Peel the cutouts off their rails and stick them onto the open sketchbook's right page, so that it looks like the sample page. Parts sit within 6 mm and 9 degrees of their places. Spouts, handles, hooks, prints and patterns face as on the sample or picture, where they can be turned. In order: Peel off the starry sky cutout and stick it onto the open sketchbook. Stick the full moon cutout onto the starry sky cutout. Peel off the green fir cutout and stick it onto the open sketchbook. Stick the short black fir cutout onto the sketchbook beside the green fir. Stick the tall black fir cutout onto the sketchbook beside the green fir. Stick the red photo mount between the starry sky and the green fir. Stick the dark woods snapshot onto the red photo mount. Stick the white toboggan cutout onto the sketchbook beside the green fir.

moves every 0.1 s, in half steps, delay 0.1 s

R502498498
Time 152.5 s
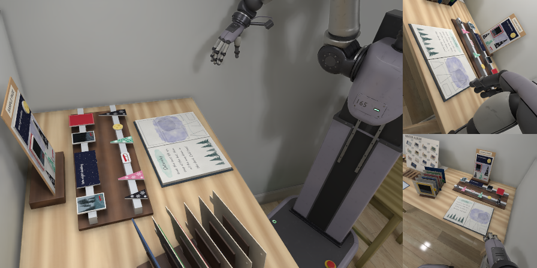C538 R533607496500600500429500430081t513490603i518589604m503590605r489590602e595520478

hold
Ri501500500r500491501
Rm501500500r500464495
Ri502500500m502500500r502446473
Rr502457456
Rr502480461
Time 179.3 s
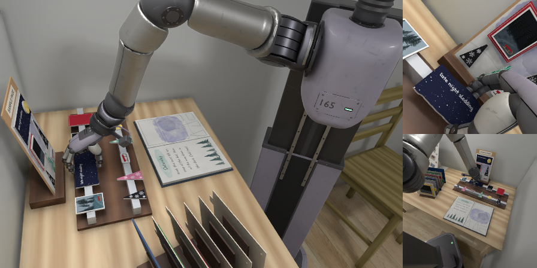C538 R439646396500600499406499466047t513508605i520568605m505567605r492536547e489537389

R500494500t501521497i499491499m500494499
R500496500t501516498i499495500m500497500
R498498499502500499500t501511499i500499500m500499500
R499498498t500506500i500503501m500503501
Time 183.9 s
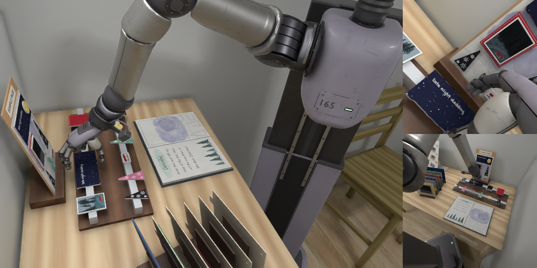C538 R439642396500600500406500466065t513500605i520578605m505578605r491534555e490532390

R502518501
R504518501
R504514501
R504510499
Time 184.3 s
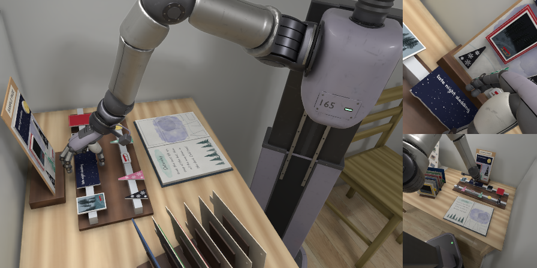C538 R439645396500600500406500466065t513500605i520578605m505578605r491534555e489535389

hold
R502502499
hold
hold
hold
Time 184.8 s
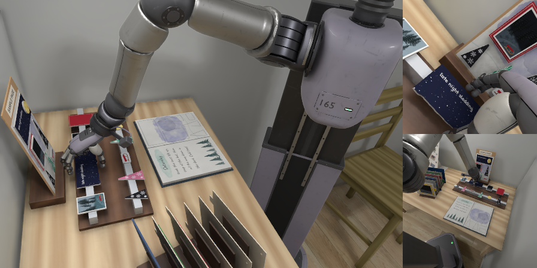C538 R440647396500600500406500466065t513500605i520578605m505578605r491534555e489537389

Rt500505500i500496500m500495500
hold
Ri500496500m500495500
Rt500504500i500496500m500495500
Rt500504500i500496500m500495500
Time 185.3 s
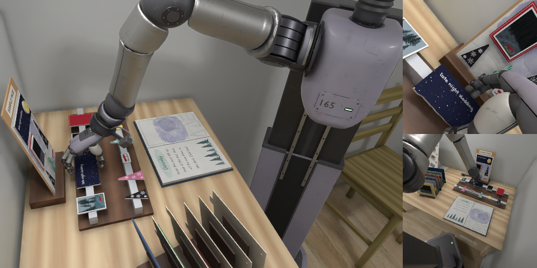C538 R440647396500600500406500466057t513505605i520574605m505574605r491534555e489537389

Rt500504500i500496500
Rt500504500i500499500m500498500
Rt501513499i500495500m500494499r500500498
Rt501522497i499491499m500490498
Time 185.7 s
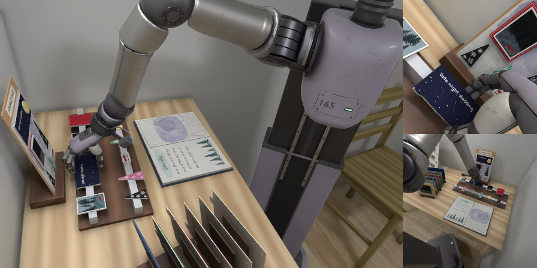C538 R440647396500600500406500466053t513506605i520571605m505571605r491534555e489537389

Rt501523497i499490499m500489498r500500497
Ri499488499m500487498
Rt501516498i500491499m500490498r500500498
Rt501509499i500494500m500493499r500500498
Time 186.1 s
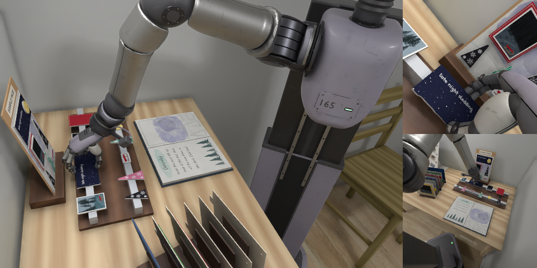C538 R439646396500600500406500466044t512513604i519569605m506569605r491534552e489536389

Rt501505500i500496500m499495500r500500498
Rt500503500i500498500m499496500r500500498
R504502501t500501500m500496500r500501498
R504504501t500501500i500498500m500497499r500501499
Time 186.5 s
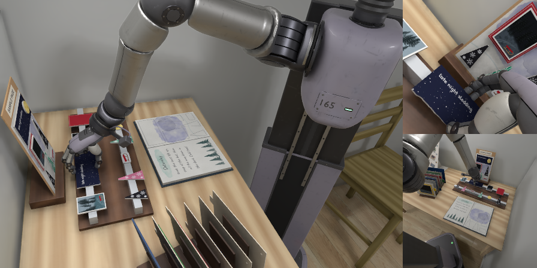C538 R439646396500600500406500466045t512512605i520570605m505569606r491534550e489536389

R504506501t501500500i500499500r500501501
R504506501m500498499r500500502
R504508501t500499500r500500503
Rm500498500
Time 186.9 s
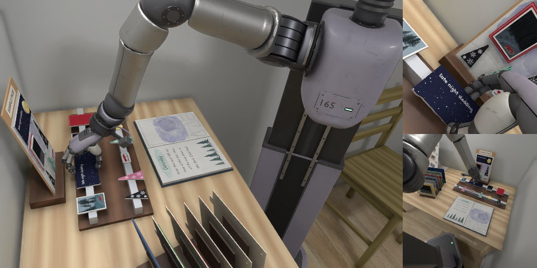C538 R439646396500600500406500466047t512511604i520570605m505570605r491535551e489537389

Rr500500502
Rt501501500m500497500
Ri500498500
Rr500500499
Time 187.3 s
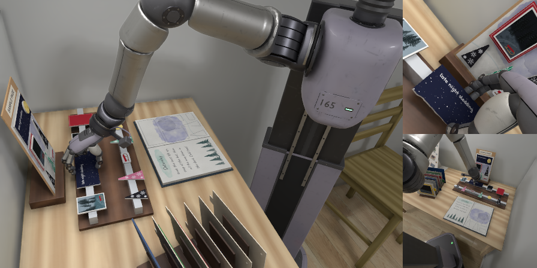C538 R439647396500600500406500466047t512511604i520570605m505570605r491535553e489537389

hold
hold
R504502501t500499501i500499500m500498500r500500501
R504496501t500495501i500503500m500503500
R504494501t500491501i500507500m500507500r500499503
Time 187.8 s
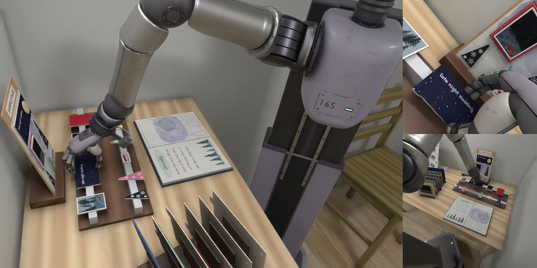C538 R439647396500600500406500466047t512510604i520570605m505570605r491535552e489537389

R504494501t500490500i500508500m500508500r500499503
R504494501t501490500
R502490501
R498488506t500498500
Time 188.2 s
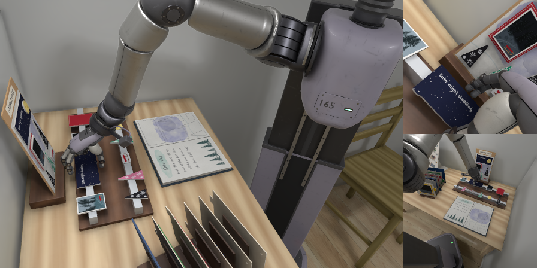C538 R440646396500600500406500466064t512501605i520578606m505578606r491533555e489536389

R496488514
R493490527t500501500
R488494536
R486496544
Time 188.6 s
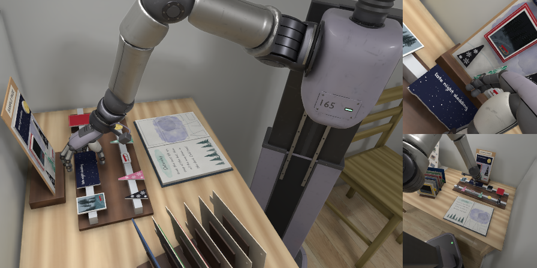C538 R439645398500600500406500466067t513499605i520578606m505578606r491534556e489535391

R485500548
R486504544
R488510538
R493514527
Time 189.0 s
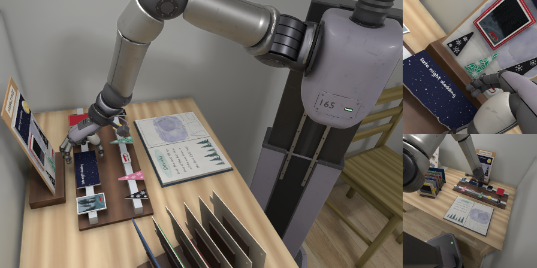C538 R436645405500600500406500466066t513500605i520578606m505578606r491534556e487535396

R496516515
hold
hold
hold
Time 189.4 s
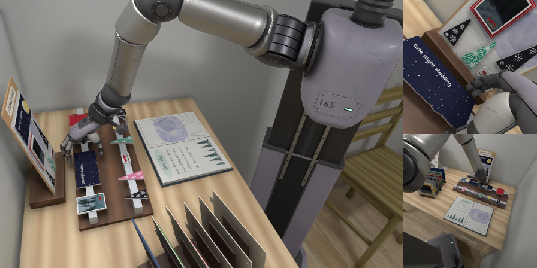C538 R435647408500600500406500466066t513500605i520578606m505578606r491534556e485538398

hold
Rt500503500i500497500m500496500
Rt500510500i500490500m500495500
hold
R502498499t500503500i500496500m500495500
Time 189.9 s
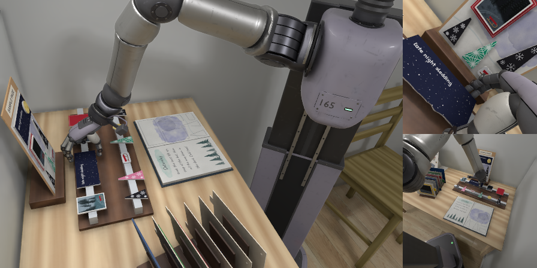C538 R435647408500600500406500466055t513505605i520572606m505574606r491534556e485538399

Rt500497500i500501500m500495500
Rt500501500i500499500m500499500
Rt500506500i500496500m500499500r500500499
Rt500511499i500494499m500497499r500500497
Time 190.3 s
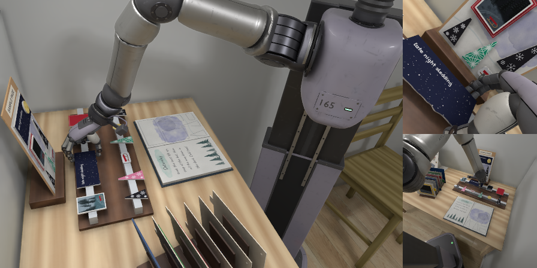C538 R435647408500600500406500466053t513506605i520571606m505571606r491534556e485538398

Rt501511499m500496499
Rt501511499i499493499m500495499
Rt501510499i499491499m500495499r500500498
Rt501507500i500493500m500497500r500500498
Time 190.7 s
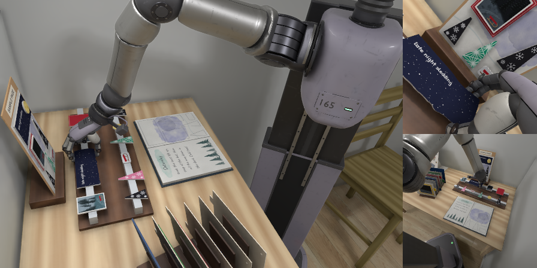C538 R435647408500600500406500466045t512511604i520569605m505567605r491534553e485538398

Rt501505500i500495500m500499500r500500498
Rt501503500i500496500m500502501r500501498
Ri500496500m500500501
Rt500502500m500499500r500501500
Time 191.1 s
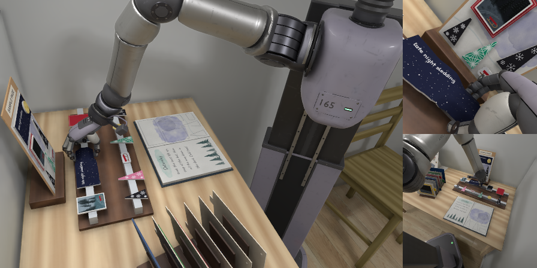C538 R435647408500600500406500466040t513513604i519565605m505566605r491534550e485538398

Rt500501500m500499500r500500501
Rm500499500r500500502
Rr500500502
Rr500500502
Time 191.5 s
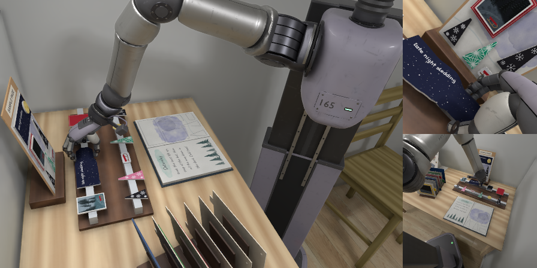C538 R435647408500600500406500466039t513513604i520564605m505565605r491534551e485538398

R502496501r500500502
hold
R502494501
R502494499r500499501
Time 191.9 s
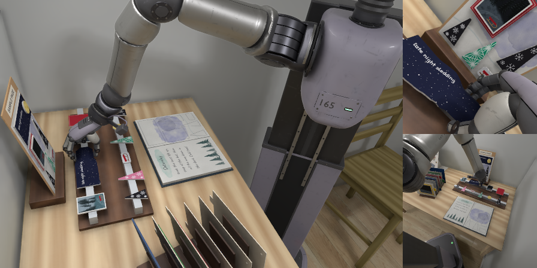C538 R435647408500600500406500466038t513513604i520564605m505565605r491534553e485538398

R502492499
R502492499
R502492499
R502490499
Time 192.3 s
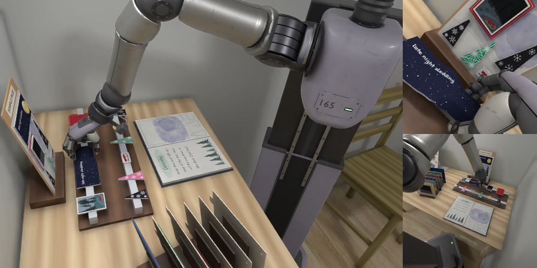C538 R435646408500600500406500466038t513514604i520564605m505565605r491534554e485537398

R502490499
R502490499
hold
hold
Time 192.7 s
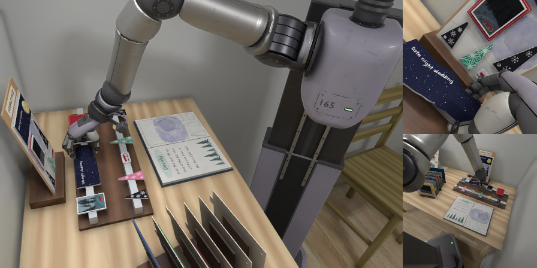C538 R435645408500600500406500466038t513514604i520564605m505565605r491534554e486536398

hold
hold
R503494497
R503492495
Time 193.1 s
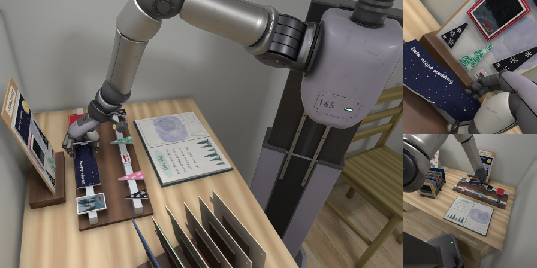C538 R435645408500600500406500466038t513514604i520564605m505565605r491534554e486536398

R503490495
R504488493
R504486493
R505484491
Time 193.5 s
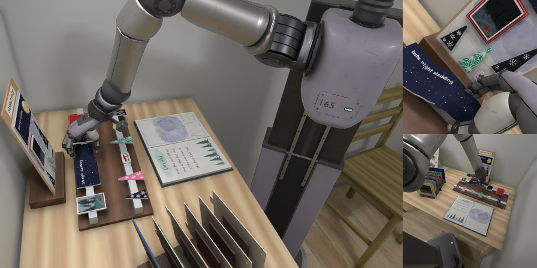C538 R436643407500600500406500466038t513514604i520564605m505565605r491534554e486535398

R505484491e506492491
R504482493e506490491
R505480495
R503476495
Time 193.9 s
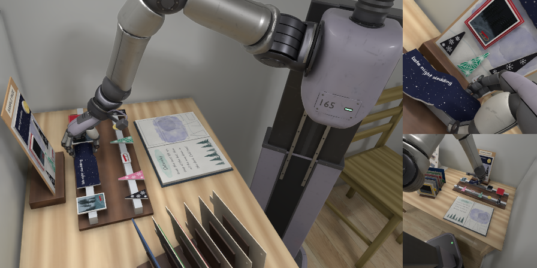C538 R436641406500600500406500466038t513513604i520564605m505565605r491534554e487533396

R503470497
R502468499
R504474501
hold
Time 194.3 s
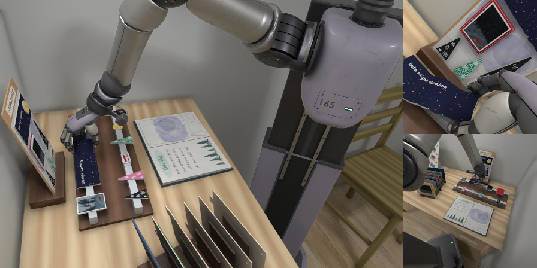C538 R436637405500600500406500466038t513514604i520564605m505565605r491534554e489530396

R502492501
Ri500498500
Rt500496500i500506500m500504500r500500501
Ri500507500
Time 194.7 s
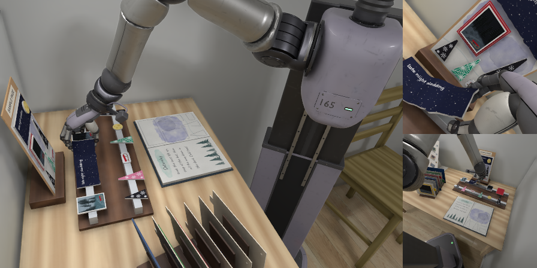C538 R436636406500600500406500466038t513514604i520563605m505565605r491534554e490528396

hold
Ri500501500
hold
R502500501
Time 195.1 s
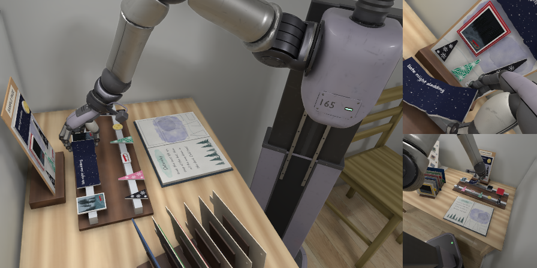C538 R436636405500600500406500466046t513510604i520569605m505569605r491534555e490528396

R501506504
R498516508
R497526512
R496532514
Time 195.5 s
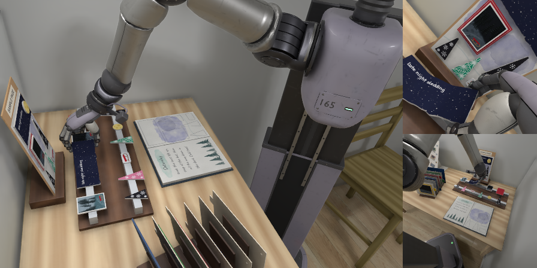C538 R436637406500600500406500466046t513510604i520569605m505569605r491534555e489529396

R497536512
R497536510
R500532506
R501526502
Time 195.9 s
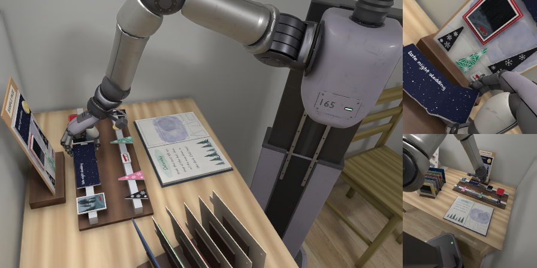C538 R435643408500600500406500466046t512510604i520569605m505569605r491534555e486534398

hold
hold
hold
hold
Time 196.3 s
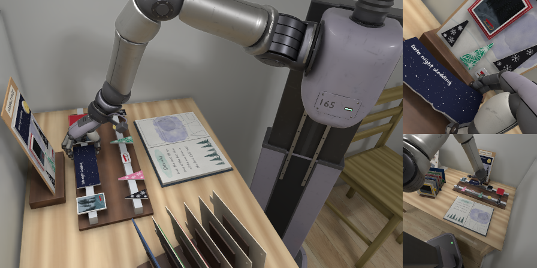C538 R435646408500600500406500466046t512510604i520569605m505569605r491534555e485537398

R502502501t500496500i500504500m500504500
R502504501t500490500i500510500m500511500
R502506501m500510500
R502506499
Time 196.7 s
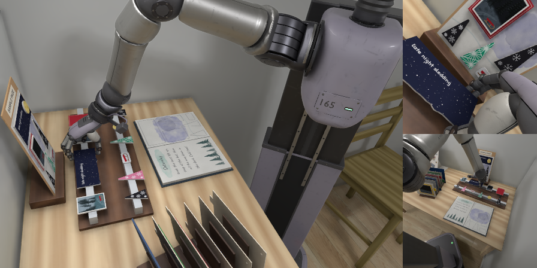C538 R435646408500600500406500466059t512504605i520575605m505575605r491534555e485537398

hold
R502502499
hold
R502500499
R503500495
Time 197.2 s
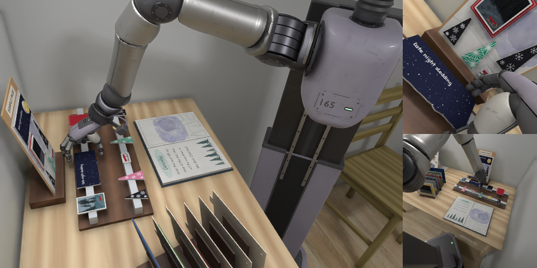C538 R435647408500600500406500466067t512500604i520579605m505579605r491534555e485538398

R505500491
R510498480
R512498470
R514500462
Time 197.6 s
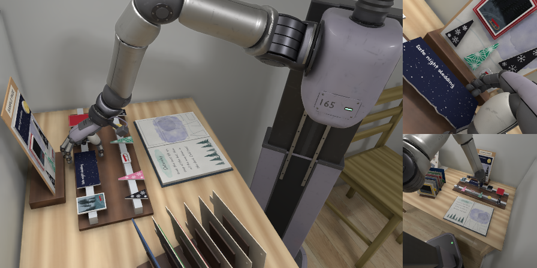C538 R436647406500600500406500466067t512500604i520579605m505579605r491534555e485538397

R517502459500498500500
R517502461
R515500467
R511500474
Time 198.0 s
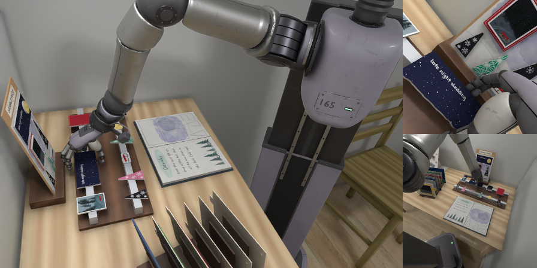C538 R438648401500600500406500465067t512500604i520579605m505579605r491534555e487538393

R509498482
hold
hold
hold
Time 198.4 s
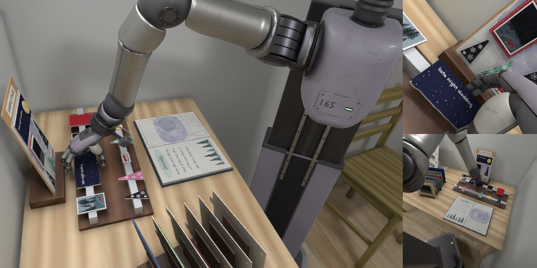C538 R439648398500600500406500465067t512500604i520579605m505579605r491534555e488537391

hold
Rt500504500i500496500m500496500
Rt500511500i500489500m500489500
Rt500505500i500498500m500498500
Ri500498500m500498500
Rm500499500
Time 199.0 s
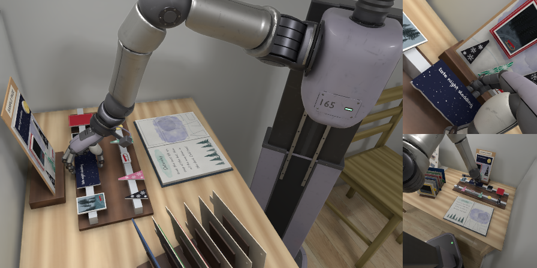C538 R439648398500600500406500465053t513506605i520572605m505572605r491534555e488537391

Rt500505500i500496500m500496500
Rt500510500i500494500m500494499r500500498
Rt501511500m500495499
Rt501511499i500495499m500495499r500500497
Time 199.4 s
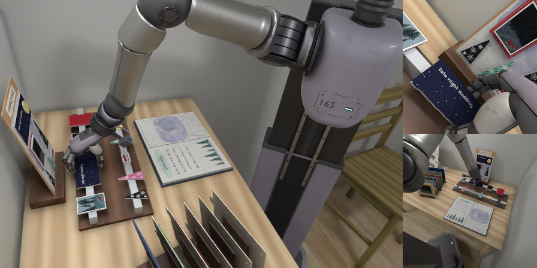C538 R439648398500600500406500465051t512507605i520570605m505571605r491534555e488537391

Rt501509499i500494500m500495500
Rt500505499i500493500m500495500r500500498
Rt499501500i500495500r500500498
Rr500500498
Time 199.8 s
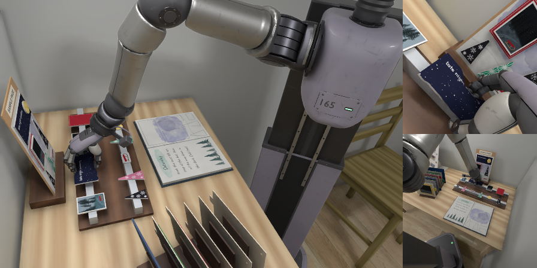C538 R439648398500600500406500465035t513517604i520565605m505564605r491534552e488537391

Ri500498500m500498500r500501499
hold
Ri500499500r500501501
Rr500500502
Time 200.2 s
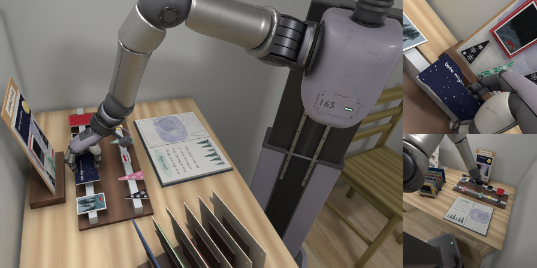C538 R439648398500600500406500465033t512516604i520562605m505561604r491534550e488537391

Rr500500502
Rr500500502
Rt501500500r500500501
Rt501500500r500500499
R502494501t500499500i500501500m500501500
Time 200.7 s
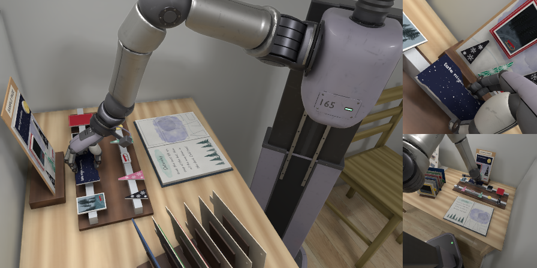C538 R439648398500600500406500465033t512516604i520562605m505561604r491534553e488537391

R502490501t500498500i500502500m500503500
R502484501t499497500i500504500m500504500
R501480498t500496500i500504500m500504500
R501476498t500497500i500503500
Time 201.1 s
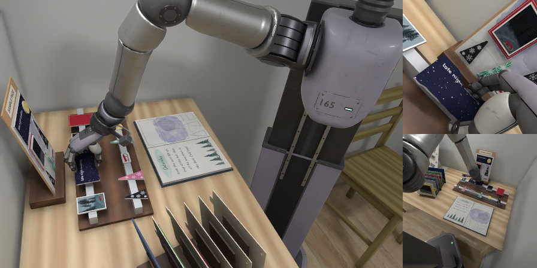C538 R439647398500600500406500465038t512514604i520565605m505564605r491534551e488537391

R502472501
R502470501
R502468501
R502468501
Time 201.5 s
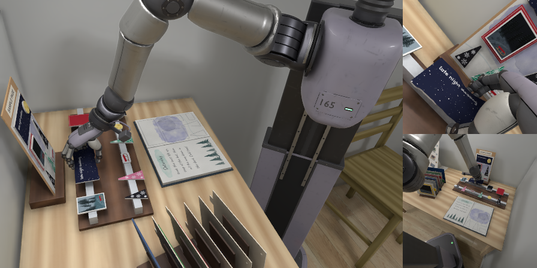C538 R439643398500600500406500465045t512510604i520568605m505566605r491534551e489533391

R502474501
hold
Rt500501500
hold
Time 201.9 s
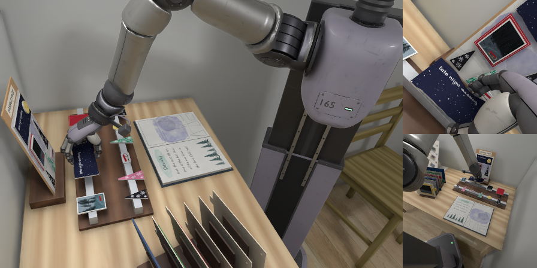C538 R439639398500600500406500465045t512510604i520568605m505566605r491534551e490530392

hold
R510488511
R522478527i500499500
R539478554501498502500t500502500
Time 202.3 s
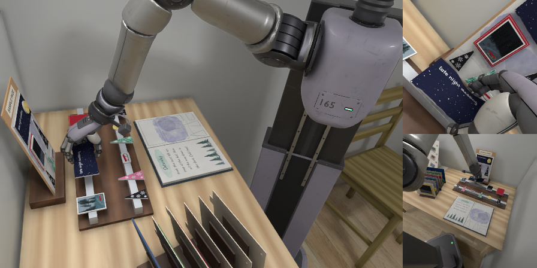C538 R439639398500600500406500465045t512510604i520568605m505566605r491534551e491529392

R557484580503498503500
R569492597506498502500
R575496605506498502500
R576498610
